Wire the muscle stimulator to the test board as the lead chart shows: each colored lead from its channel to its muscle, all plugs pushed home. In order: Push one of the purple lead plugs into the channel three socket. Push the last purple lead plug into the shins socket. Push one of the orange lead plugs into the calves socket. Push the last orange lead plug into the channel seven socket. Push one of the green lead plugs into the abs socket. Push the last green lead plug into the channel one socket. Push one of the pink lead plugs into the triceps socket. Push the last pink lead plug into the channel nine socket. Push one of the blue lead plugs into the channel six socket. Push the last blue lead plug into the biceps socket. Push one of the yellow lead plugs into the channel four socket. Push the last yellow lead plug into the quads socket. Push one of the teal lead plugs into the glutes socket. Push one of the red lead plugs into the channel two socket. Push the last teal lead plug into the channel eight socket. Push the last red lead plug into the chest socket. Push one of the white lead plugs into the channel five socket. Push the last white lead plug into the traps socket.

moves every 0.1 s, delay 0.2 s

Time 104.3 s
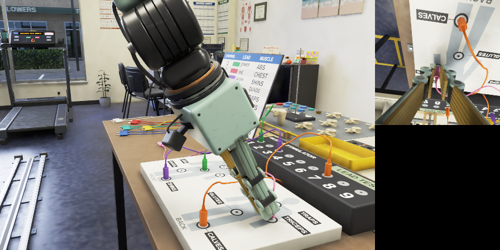C514 R533565376549585518466500594012e427403401

hold
hold
hold
R499504500
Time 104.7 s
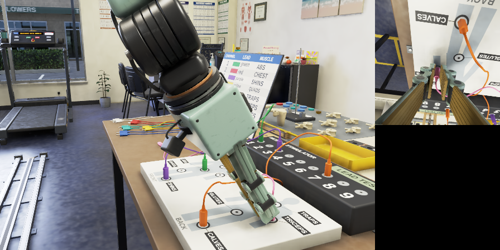C514 R533566376550585518466500594012e427404401

R500501500500500502510
R500500500500500501508
R500500500499500501500
hold
R500499500
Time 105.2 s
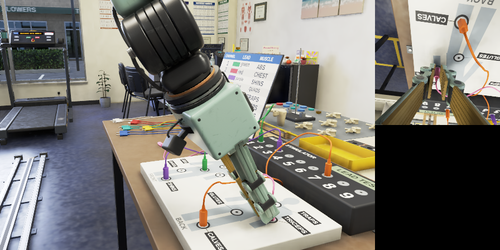C514 R533567376549586518466499594021e427404401

R496494499
R491485497
R484472494
R479463493
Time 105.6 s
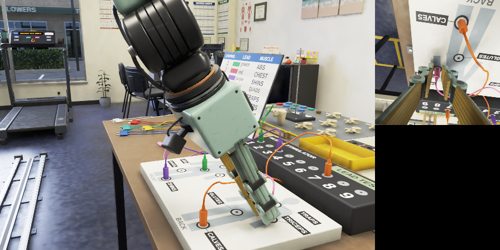C514 R532565376548586517466500594021e426401402

R474458498
R473459505501500501500
R474468519502501504500
R477479533503503507500
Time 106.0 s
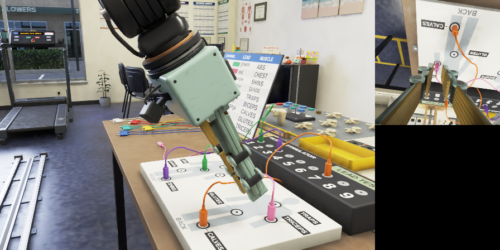C514 R523550374549585517466501594021e416386403

R483489541504505512500
R485494540505507515500
R487497541506508517500
R488500543506508517500
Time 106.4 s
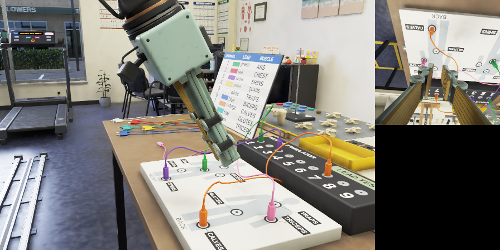C514 R514541387542589517473494596021e413376414

R489500545506509518500
R489502546507509518504
R488502546507510519500
R488502546507510519513
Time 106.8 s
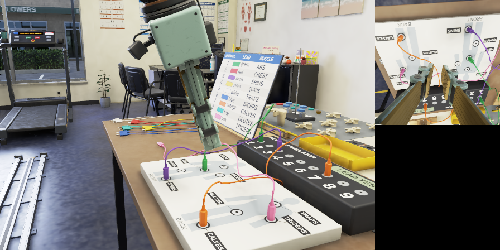C514 R509541404524595520488482598021e418374424

R488502547507509518500
R489502546507509518510
R488503545507509518500
R489504546507510518510
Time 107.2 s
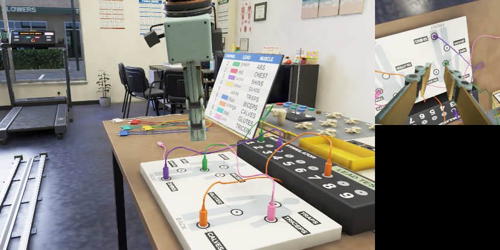C514 R504542423504596526508473596037e424377432

R487504546507510518500
R488502546508510518509
R488504546508510518500
R488504545508510517510
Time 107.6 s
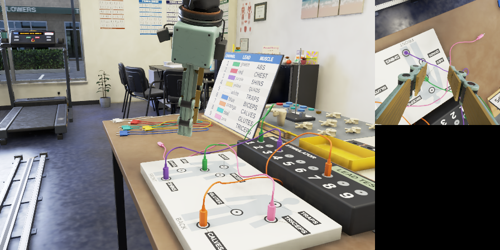C514 R499542442486593535529470591055e431383439

R487504546508510517500
R487504545508510517510
R487504545508510518500
R487504545508510518510
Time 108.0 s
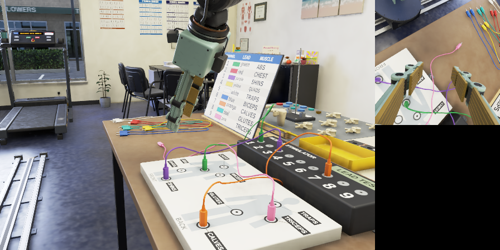C514 R494544460471584545548472583073e438391444

R487504545509510518500
R486505545509511517500
R486506545508511517500
R486507546508511518500
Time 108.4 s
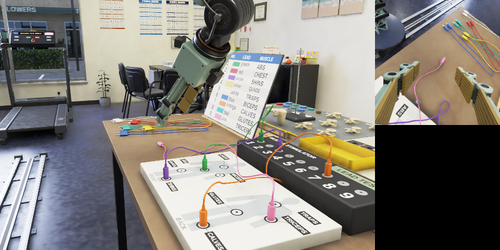C514 R489545478459571557565479573089e444400448

R487509544508511518500
R486511543508511517500
R488512538508510515500
R491516530507509513500
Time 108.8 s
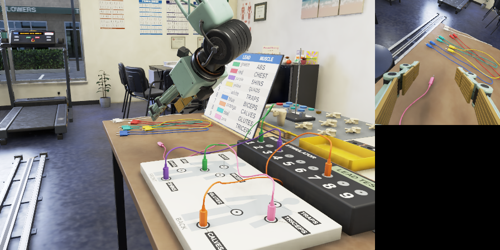C514 R483548497454556569579491561089e450410452

R493516520505506509500
R496513513503504505500
R498508507
hold
